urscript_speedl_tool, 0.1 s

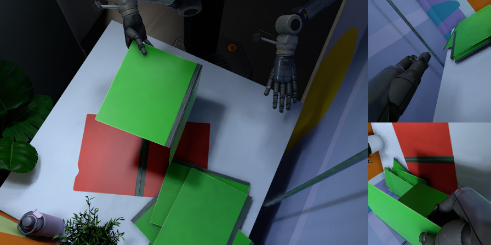R -129 1046 612, 53 -19 -83, -16 93 -32, 0, tips 16 41 124, 20 53 125, 4 50 125, -12 48 120, -28 50 109. L 323 1198 542, -3 93 -37, 7 38 92, 30, tips 56 -104 75, 27 -144 96, 4 -154 102, -18 -145 97, -40 -123 85. Camera 2089, 0 94 34, 100 0 0

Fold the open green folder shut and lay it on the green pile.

speedl(in_tool([0.011, -0.011, -0.005, 0.00, 0.00, 0.00]), a=5) # right
rq_move(255) # right
set_thumb([0.000, 0.000, 0.000]) # right
set_index([0.000, 0.000, 0.000]) # right
set_middle([0.000, 0.000, 0.000]) # right
set_ring([0.000, 0.000, 0.000]) # right
set_little([0.000, 0.000, 0.000]) # right
speedl(in_tool([0.000, 0.000, 0.000, 0.00, 0.00, 0.00]), a=5) # left
rq_move(176) # left
set_thumb([0.000, 0.000, 0.000]) # left
set_index([0.000, 0.000, 0.000]) # left
set_middle([0.000, 0.000, 0.000]) # left
set_ring([0.000, 0.000, 0.000]) # left
set_little([0.000, 0.000, 0.000]) # left
